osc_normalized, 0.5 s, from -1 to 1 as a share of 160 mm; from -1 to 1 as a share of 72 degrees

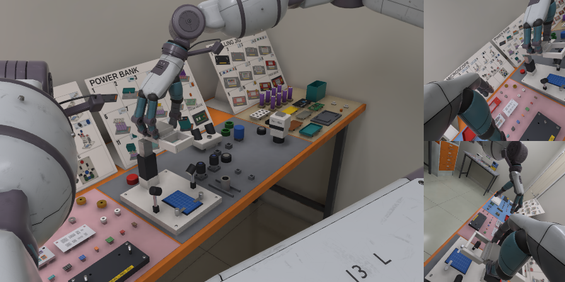R 757 127 223, 3 -1 -100, -2 100 -1, 44, tips 21 26 153, 29 90 154, 5 91 155. L 726 420 224, 0 0 -100, -94 34 0, 119, tips 22 14 152, 30 -130 154, 6 -130 154. Base. Camera 129 645 608, 59 -66 -47, -75 -66 -2

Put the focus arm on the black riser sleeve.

[0.004, 0.015, -0.018, -0.003, 0.003, -0.011, 0.52, 0.000, 0.000, 0.000, 0.000, 0.000, 0.000, 0.000, 0.000, 0.000, 0.000, 0.000, 0.000, 0.000, 0.000, 0.000, -1.00, 0.000, 0.000, 0.000, 0.000, 0.000, 0.000, 0.000, 0.000, 0.000, 0.000, 0.000, 0.000]
